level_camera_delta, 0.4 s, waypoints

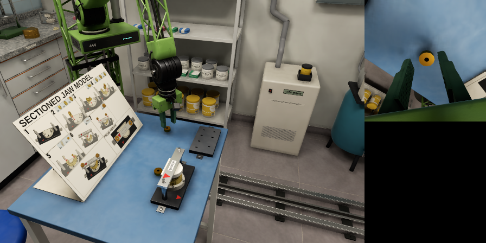R -59 615 862, 0 100 0, -75 0 -67, 40. Base. Camera 1513, 0 57 82, 100 1 0

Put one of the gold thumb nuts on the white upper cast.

R493528507500500500500
